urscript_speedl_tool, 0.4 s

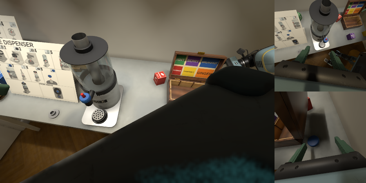R 477 493 465, -80 60 6, 8 0 100, 94. L -287 162 134, 31 84 45, 83 0 -56, 68. Base. Camera 544, 0 83 55, 100 0 0

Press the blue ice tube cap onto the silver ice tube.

speedl(in_tool([-0.007, -0.023, 0.011, 0.03, -0.05, 0.00]), a=5) # right
rq_move(99) # right
speedl(in_tool([0.000, 0.000, 0.000, 0.00, 0.00, 0.00]), a=5) # left
rq_move(98) # left
set_base([0.000, 0.000, 0.000])
